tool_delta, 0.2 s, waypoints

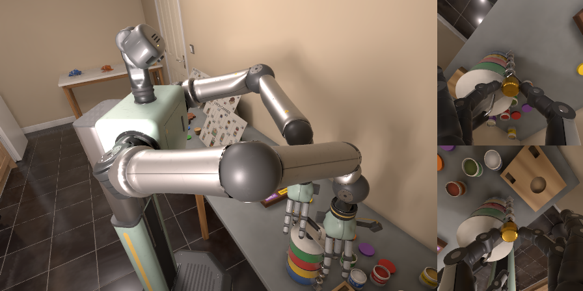R 281 641 412, 0 100 0, -23 0 -97, 26, tips 0 -24 144, 23 78 145, 0 20 145, -23 78 145. L 220 642 545, 0 100 -1, 37 1 93, 29, tips 0 24 145, 23 -96 135, 0 -23 147, -23 -96 135. Base. Camera 1665, -4 55 84, 100 7 0

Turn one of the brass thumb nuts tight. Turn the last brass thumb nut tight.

R499500500500500481499t500501500i500500500m500499501r500500500 L500500500500500481501t500500501i500496496m500501500r500494496 B500500500
